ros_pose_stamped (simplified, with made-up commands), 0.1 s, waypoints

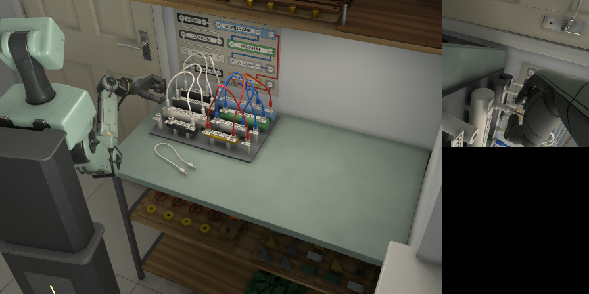R 784 -19 122, 7 -89 -44, 99 10 -3, 12, tips 22 34 129, 23 78 130, 8 53 89, -13 48 79. Base. Camera -783 -624 1249, 74 18 -65, 21 -98 -4
pose: {position: {x: 0.7843, y: -0.0188, z: 0.1216}, orientation: {x: 0.565, y: 0.633, z: -0.364, w: 0.384}}
gripper: {position: 0.0123}
thumb: {thumb_x: 0.0221, thumb_y: 0.0341, thumb_z: 0.1290}
index: {index_x: 0.0235, index_y: 0.0781, index_z: 0.1303}
middle: {middle_x: 0.0082, middle_y: 0.0528, middle_z: 0.0894}
ring: {ring_x: -0.0133, ring_y: 0.0480, ring_z: 0.0793}
base: {forward: 0.0000, left: 0.0000, turn_left: 0.000}

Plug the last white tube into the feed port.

pose: {position: {x: 0.7755, y: -0.0012, z: 0.1328}, orientation: {x: 0.562, y: 0.631, z: -0.368, w: 0.389}}
gripper: {position: 0.0121}
thumb: {thumb_x: 0.0221, thumb_y: 0.0337, thumb_z: 0.1287}
index: {index_x: 0.0235, index_y: 0.0779, index_z: 0.1303}
middle: {middle_x: 0.0082, middle_y: 0.0529, middle_z: 0.0895}
ring: {ring_x: -0.0134, ring_y: 0.0486, ring_z: 0.0792}
base: {forward: 0.0002, left: 0.0000, turn_left: 0.000}
